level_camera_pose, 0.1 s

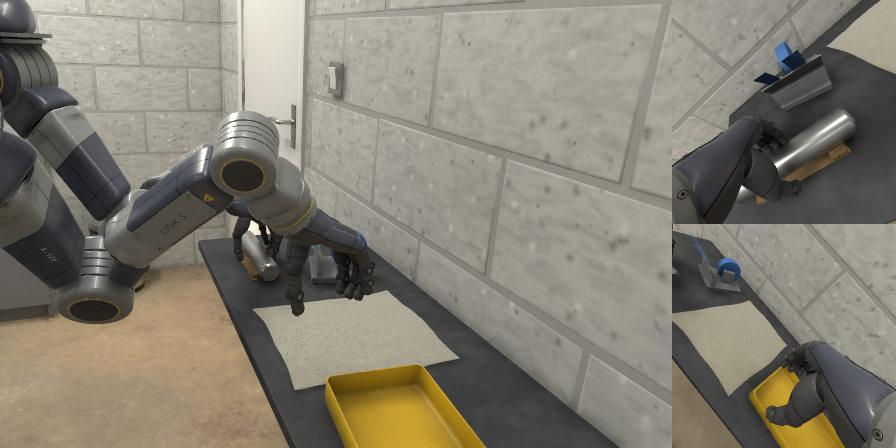R -4 312 628, 4 100 3, 75 -5 66, 62, tips 15 8 125, 21 85 126, 4 85 125, -12 86 122, -28 88 109. L -158 456 1111, 0 100 0, -92 0 -38, 58, tips 15 -11 125, 21 -83 125, 4 -83 125, -12 -84 122, -27 -83 111. Base. Camera 483, 1 32 95, 100 -5 0
R499578407504600503575495566062t500500500i500500500m500500500r500500500l500500500 L460614528500600500408500462058t500500500i500500500m500500500r500500500l500500500 B500500500

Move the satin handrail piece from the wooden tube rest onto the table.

Rt500501500r500501500 L460614528500600500408500462049t500495500i500505500m500505500r500505500l499497498
